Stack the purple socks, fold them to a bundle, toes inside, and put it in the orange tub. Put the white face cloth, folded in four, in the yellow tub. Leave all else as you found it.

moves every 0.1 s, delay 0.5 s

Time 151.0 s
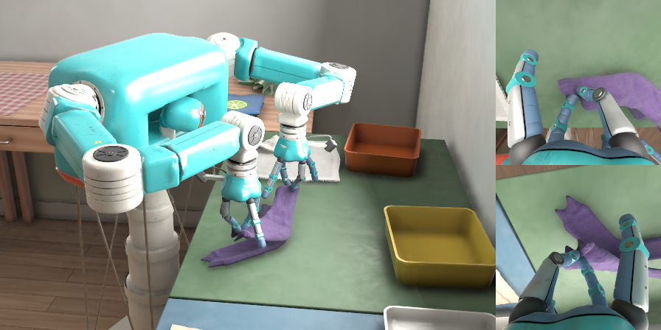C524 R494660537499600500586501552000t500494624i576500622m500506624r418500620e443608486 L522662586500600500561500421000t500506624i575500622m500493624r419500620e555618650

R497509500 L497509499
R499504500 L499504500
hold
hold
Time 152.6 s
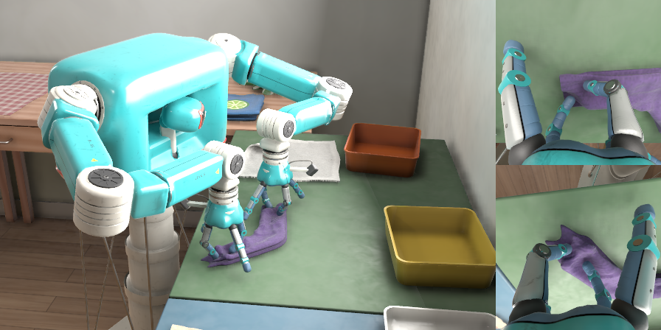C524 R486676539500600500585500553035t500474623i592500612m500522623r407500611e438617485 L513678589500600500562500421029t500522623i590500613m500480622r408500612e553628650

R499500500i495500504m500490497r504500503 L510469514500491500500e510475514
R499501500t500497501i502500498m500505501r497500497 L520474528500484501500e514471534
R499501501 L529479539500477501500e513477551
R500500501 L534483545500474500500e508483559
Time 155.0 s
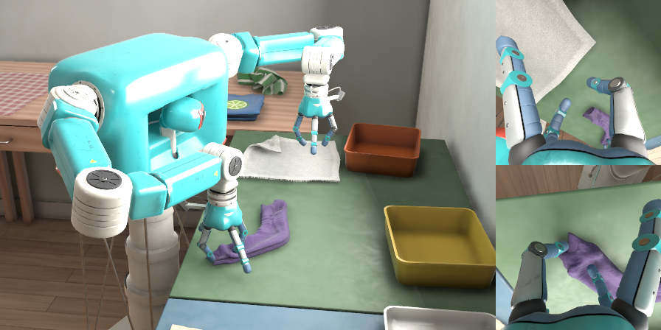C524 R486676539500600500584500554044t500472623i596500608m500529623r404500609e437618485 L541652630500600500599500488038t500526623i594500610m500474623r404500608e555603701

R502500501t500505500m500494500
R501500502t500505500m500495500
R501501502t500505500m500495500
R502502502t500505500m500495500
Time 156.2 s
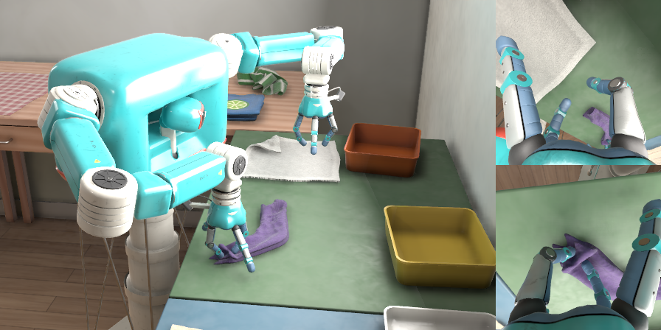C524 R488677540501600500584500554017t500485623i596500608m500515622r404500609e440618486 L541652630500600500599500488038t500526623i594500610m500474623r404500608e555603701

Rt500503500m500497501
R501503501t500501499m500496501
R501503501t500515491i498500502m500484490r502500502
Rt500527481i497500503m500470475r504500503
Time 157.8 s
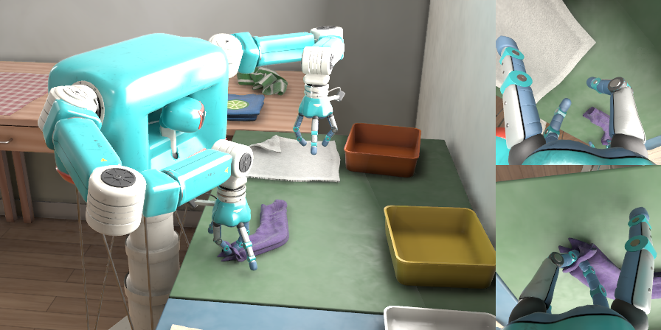C524 R490676542499600498584502555001t500493624i586500616m500507623r415500617e443618488 L541652630500600500599500488038t500526623i594500610m500474623r404500608e555604701

R515485517493489509500e532483527
R516488519493489509500e532478531
R516494519494489509500e530479534
R516501519495489509500e526483534
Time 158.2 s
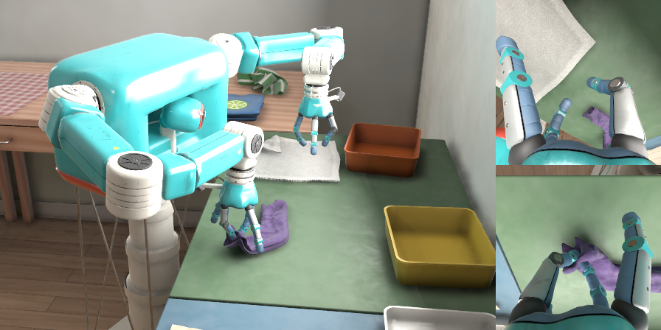C524 R493667545493599491577511563001t500493624i579500620m500507623r422500621e452612493 L541652629500600500599500488038t500526623i594500610m500474623r404500608e555604701

R516506519495489509500e524488536
R515508518495490509500e522493538
R513510516496492508500e518500535
R511513513497494506500e512507527
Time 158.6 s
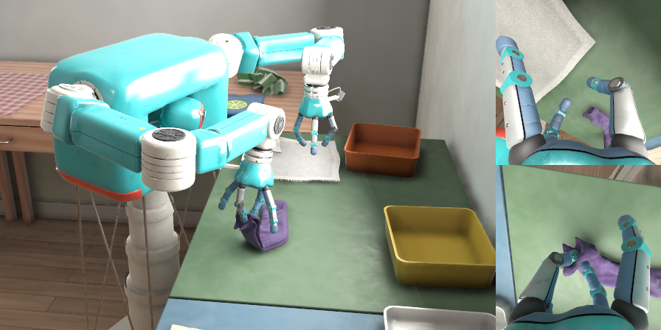C524 R499660552482596480563527573000t500493624i575500622m500507622r424500622e466605505 L541652629500600500599500488038t500526623i594500610m500474623r404500608e555604701

R509515511498495504500e510508524
R508514509499496503500e509503523
R505510507499498502500e506501517
R503507505499498502500e503503511
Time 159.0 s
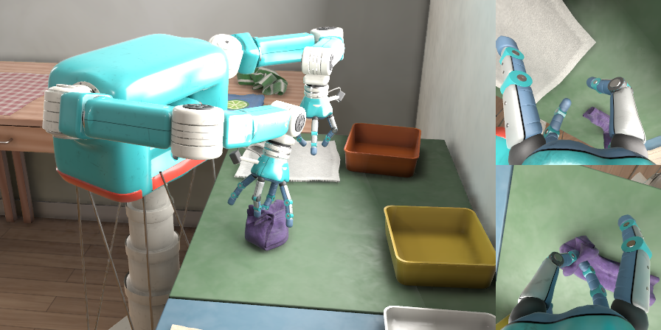C524 R506663560472591469546541579000t500493624i575500622m500507622r424500622e477599521 L541652630500600500599500488038t500526623i594500610m500474623r404500608e555604701

R501503502500499501500
hold
hold
hold
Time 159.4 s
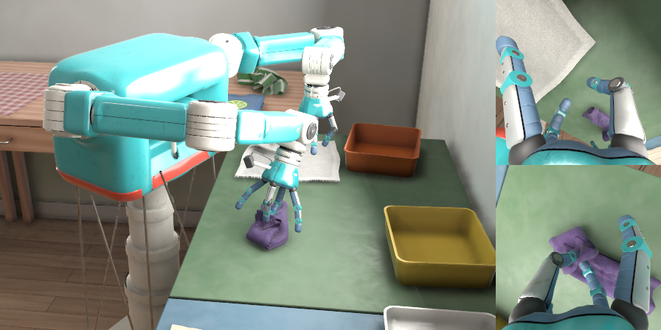C524 R510669565468587464536547580000t500493624i575500622m500507622r424500622e481601532 L541652629500600500599500488038t500526623i594500610m500474623r404500608e555603701

hold
hold
hold
hold
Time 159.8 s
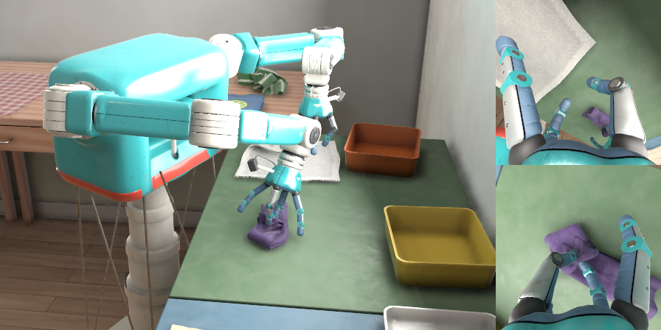C524 R511671566467587463535548581000t500493624i575500622m500507622r424500622e482602535 L541652629500600500599500488038t500526623i594500610m500474623r404500608e555604701

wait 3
R500498501t500528477i503500499m500467468r498500499
Rt500510490i511500494m500485487r490500495
R500496501t500489498i517500490m500510499r484500491
R500495501t500482500i515500490m500518502r485500490
R501492502t500481501i512500492m500522503r488500491
R501488503t500489501m500515502r496500496
R502480505501499500500t500497500i504500497m500505501r495500495
R503475508503498499500r497500497
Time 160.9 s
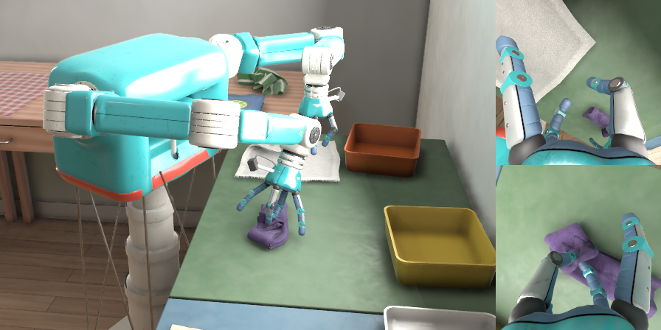C524 R511671566467587463535548581001t500492623i581500619m500507621r419500619e482602535 L541652630500600500599500488038t500526623i594500610m500474623r404500608e555604701

R503479515508494496500m500499500
R502487522513490494500
R501494527517487492500
R500497530518485490500
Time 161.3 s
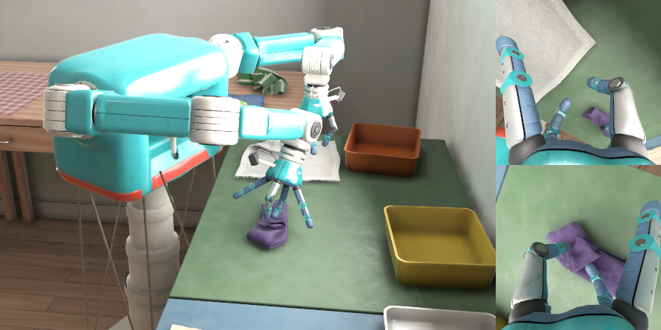C524 R512667567467587463534548581039t500474623i596500609m500526623r407500611e482601536 L541652630500600500599500488038t500526623i594500610m500474623r404500608e555604701

R500498530518484489500e496501488
R500499529517484489500
R500499522513488490500
R500499515508492493500
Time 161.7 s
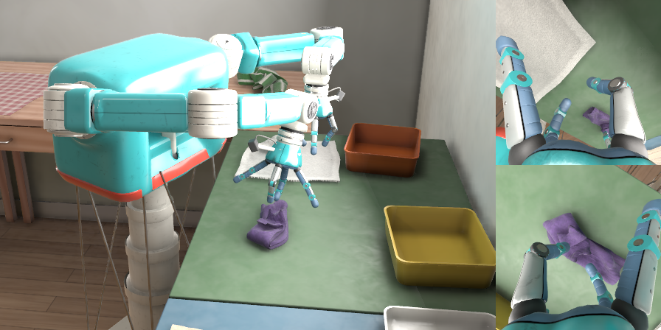C524 R513660575476593473527533590038t500474623i596500608m500525623r404500608e482596534 L541652630500600500599500488038t500526623i594500610m500474623r404500608e555604701

R500499508504496497500
hold
hold
hold
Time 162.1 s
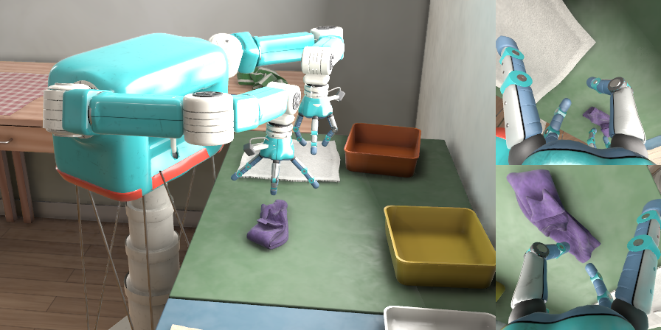C524 R514660588495600495508506600037t500474623i596500608m500525623r404500608e480597529 L541652630500600500599500488038t500526623i594500610m500474623r404500608e555603701

hold
hold
R499499499
hold
hold
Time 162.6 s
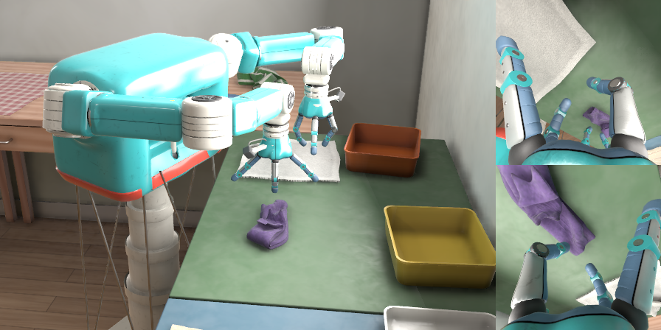C524 R514660591500600500503500600037t500474623i596500608m500525623r404500608e479598528 L541652630500600500599500488038t500526623i594500610m500474623r404500608e555604701

hold
R500502501
R500509501
R499517501
R499525501
R499527501500499499500
R499524501
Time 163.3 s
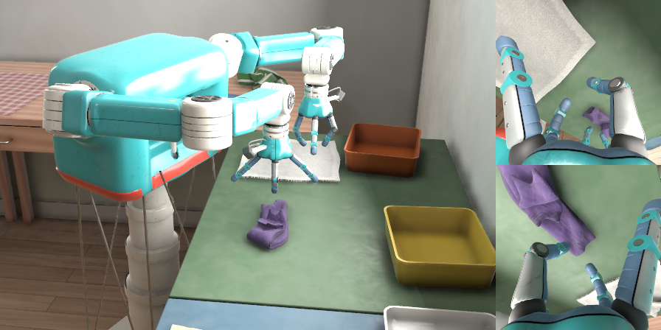C524 R514660590500600500503500600037t500474623i596500608m500525623r404500608e479599527 L541652630500600500599500488038t500526623i594500610m500474623r404500608e555604701

R499518500
R499512500
hold
hold
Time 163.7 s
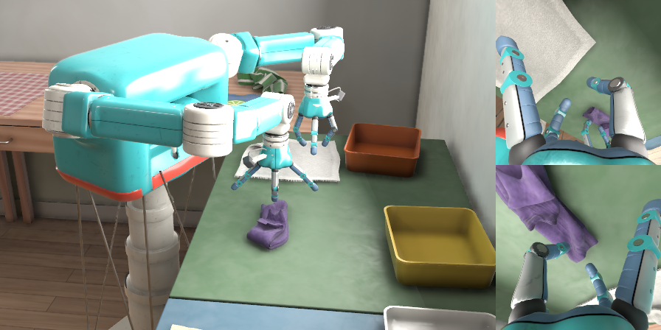C524 R514668590500600500503500600037t500474623i596500608m500525623r404500608e480603528 L541652630500600500599500488038t500526623i594500610m500474623r404500608e555604701

hold
hold
R499500500t500504500m500495500
R499501499
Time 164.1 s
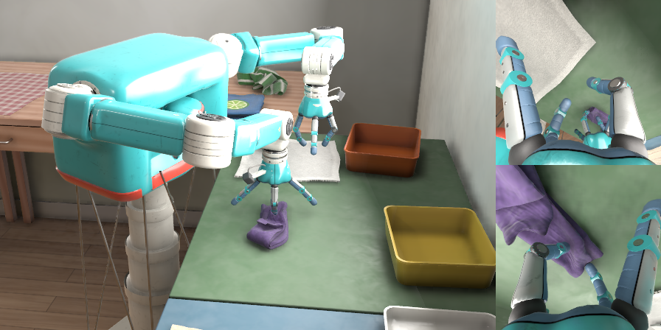C524 R514676590501600500502500600037t500475623i596500608m500525623r404500608e480608528 L541652630500600500599500488038t500526623i594500610m500474623r404500608e555604701

R499501498
R499501498t500503501m500495500
R499501498t500503501m500495500
R499501498t500503501m500495500
R499502498t500504500m500495500
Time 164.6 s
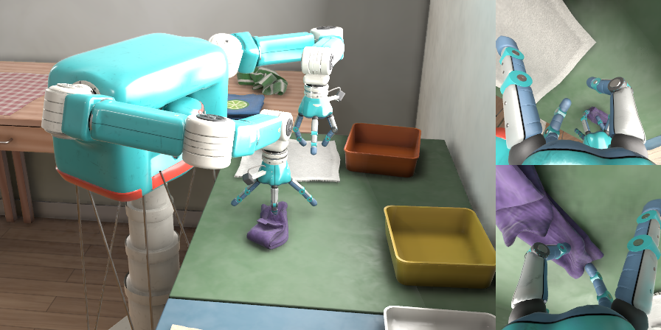C524 R514677590501600499502501600033t500477623i596500608m500523623r404500608e480608528 L541652630500600500599500488038t500526623i594500610m500474623r404500608e555604701

R499502497t500504500m500495500
R499502497t500503501m500495500
R499501498t500503501m500495500
R499501498t500503501m500495500
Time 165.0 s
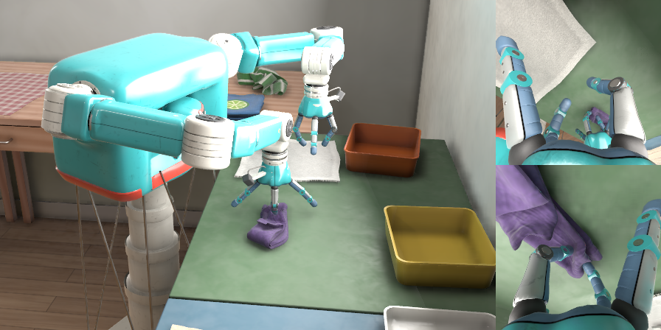C524 R514677589501600499502501600023t500482623i596500608m500518623r404500608e479608528 L541652630500600500599500488038t500526623i594500610m500474623r404500608e555604701

R499502498t500503501m500495500
R499502497t500504501m500494500
R499502497t500499501m500494500
R499502498t500501500m500496498
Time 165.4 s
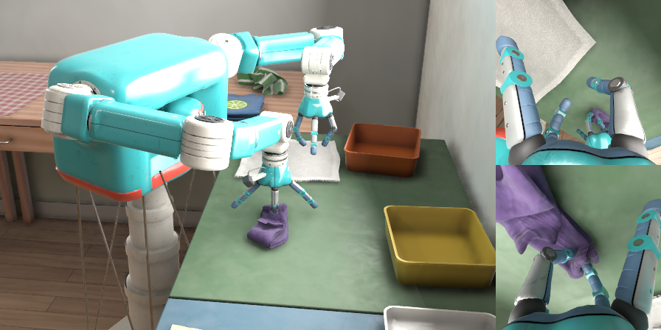C524 R514677588501600499502500600012t500487622i596500608m500513623r404500608e479608527 L541652630500600500599500488038t500526623i594500610m500474623r404500608e555604701

Rt500513493i498500501m500478486r502500502
R498502499500500501500t500524483i496500503m500465470r504500504
R498502499t500530475i495500504m500458456r505500504
Ri495500504r505500504
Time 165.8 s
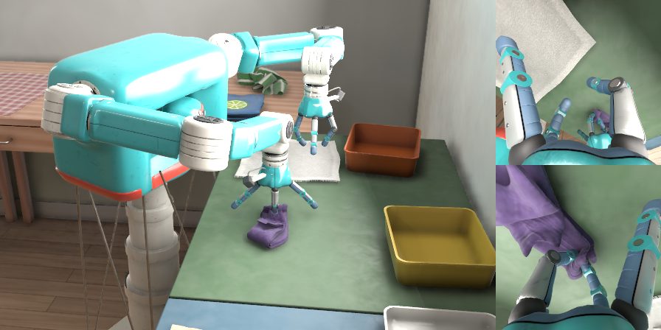C524 R514676587501600500502500600005t500491623i596500608m500510625r404500608e479608525 L541652630500600500599500488038t500526623i594500610m500474623r404500608e555604701

Ri495500504r505500504
R499497500501500500500i495500504r505500504
R499494498502500500500i494500504r506500504
R499488496504501500500i494500504r506500504
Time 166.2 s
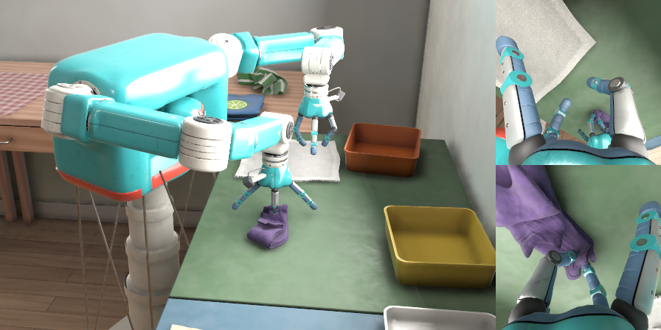C524 R514677586500600500502500600002t500493622i593500611m500509624r406500610e479608525 L541652630500600500599500488038t500526623i594500610m500474623r404500608e555604701

R499479494507501500500i494500504r505500503
R499473490509502499500i494500503r505500503
R498472486511502499500i495500503
R497473482514502499500r504500502
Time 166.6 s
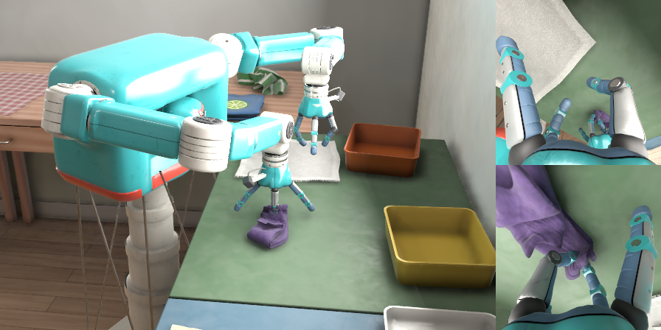C524 R514676586500600501502499600002t500493622i588500615m500508624r412500615e478608525 L541652630500600500599500488038t500526623i594500610m500474623r404500608e555604701

R497475477516503499500i496500502
R497480472516503499500i498500501r503500501
R496487470517503499500r503500501
R496495471517503500500i499500500r503500501
